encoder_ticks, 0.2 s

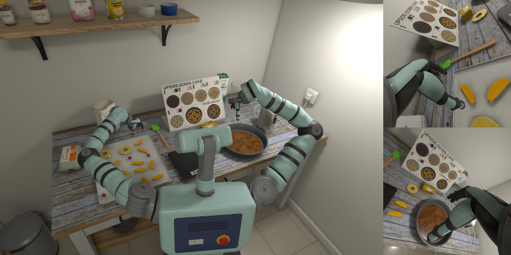R joints 138 81 -76 108 -118 114 -159, 469 -198 343, 0 0 -100, 100 0 0, 81, tips 13 -10 103, 18 89 104, 3 90 105. L joints 85 73 -58 77 123 -72 3, 645 304 101, 0 0 -100, -78 62 0, 49, tips 13 3 104, 13 -81 105, 5 -37 62. Torso joints 162. Base. Camera -408 120 964, 78 -10 -62, -10 -99 4
3620,2967,1181,3275,706,3344,239,81,13,-10,103,18,89,104,3,90,105,3014,2880,1386,2924,3442,1223,2083,49,13,3,104,13,-81,105,5,-37,62,162,0,0,2048

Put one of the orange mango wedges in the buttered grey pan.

3621,2968,1182,3276,706,3345,239,81,13,-10,103,18,89,104,3,90,105,2982,2872,1388,2924,3422,1256,2062,48,13,2,104,13,-81,105,5,-37,63,162,0,0,2048
